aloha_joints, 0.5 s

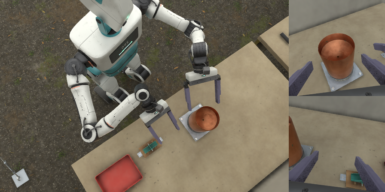R joints 81 36 -62 117 -143 105 72, 580 -188 976, 78 -18 -60, -22 -97 0, 96. L joints 75 20 -42 96 -127 86 21, 617 22 1023, 64 -45 -62, -58 -82 0, 128. Torso joints 220. Base. Camera 522 -301 1927, -15 19 -97, 76 65 0
[1.303, 0.341, -0.727, 1.682, -2.214, 1.495, 0.374, 1.00, 1.407, 0.628, -1.081, 2.036, -2.489, 1.841, 1.261, 0.75, 0.220, 0.000, 0.000, 0.000]

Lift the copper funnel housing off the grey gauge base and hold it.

[1.303, 0.341, -0.728, 1.681, -2.215, 1.493, 0.373, 1.00, 1.429, 0.613, -1.115, 2.025, -2.475, 1.874, 1.312, 0.75, 0.221, 0.000, 0.000, 0.000]
